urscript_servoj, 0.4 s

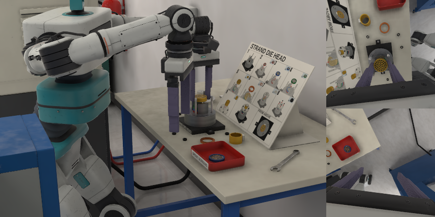R joints 111 57 -94 89 -79 103 -147, 480 -345 225, 0 0 -100, 0 -100 0, 128. L joints 86 45 -80 108 89 -97 8, 437 193 112, 0 0 -100, -82 -58 0, 49. Torso joints 282. Base. Camera 762 -1642 706, -23 92 -32, 97 24 -2
servoj([1.9337, 0.9881, -1.6452, 1.5559, -1.3721, 1.8013, -2.5577]) # right
rq_move(0) # right
servoj([1.4982, 0.7918, -1.4024, 1.8874, 1.5587, -1.6978, 0.1363]) # left
rq_move(158) # left
set_torso([0.282])
set_base([0.000, 0.000, 0.0000])

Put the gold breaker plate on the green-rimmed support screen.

servoj([1.4854, 0.7928, -1.4081, 1.8886, 1.5453, -1.6862, 0.1351]) # left
rq_move(177) # left
set_base([0.000, 0.000, -0.0001])
